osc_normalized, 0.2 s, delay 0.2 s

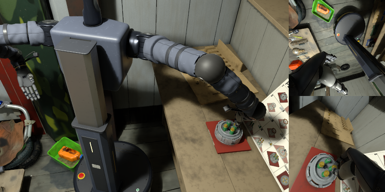R 48 -652 898, 0 1 -100, 100 8 0, 1, tips 16 35 124, 16 57 126, 7 45 63, -10 43 56, -22 42 51. L 11 376 912, -63 -77 -9, -1 -11 99, 96, tips 15 12 123, 21 -106 124, 4 -106 125, -13 -107 122, -28 -104 102. Base. Camera -802 -437 1798, 70 19 -69, 25 -97 -1

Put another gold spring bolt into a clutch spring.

[0.006, -0.001, 0.002, 0.004, 0.000, 0.298, 0.92, -0.002, -0.033, 0.007, -0.002, 0.035, 0.007, 0.000, 0.000, 0.000, 0.000, 0.000, 0.000, 0.000, 0.000, 0.000, 0.000, 0.000, 0.000, 0.000, 0.000, 0.000, -1.00, 0.000, 0.000, 0.000, 0.000, 0.000, 0.000, 0.000, 0.000, 0.000, 0.000, 0.000, 0.000, 0.000, 0.000, 0.000, 0.000, 0.000, 0.000]
